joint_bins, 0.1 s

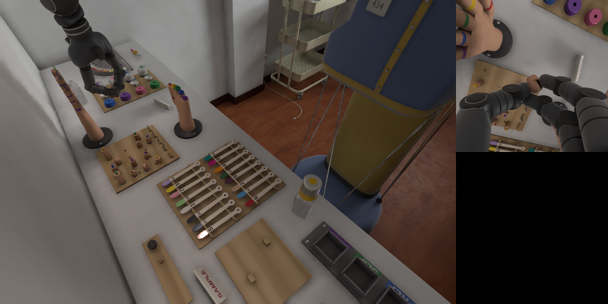R joints 119 38 -130 86 -78 23 -72, 839 -407 958, -7 -8 -99, -91 -39 10, 0, tips 0 -13 174, 15 19 178, -15 -4 173. Torso joints 614. Base. Camera 853 332 1365, -32 -58 -75, -85 53 -5

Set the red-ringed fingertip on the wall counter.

126 131 129 129 127 127 141 0 128 127 129 128 128 128 128 128 128 128 128 128 128
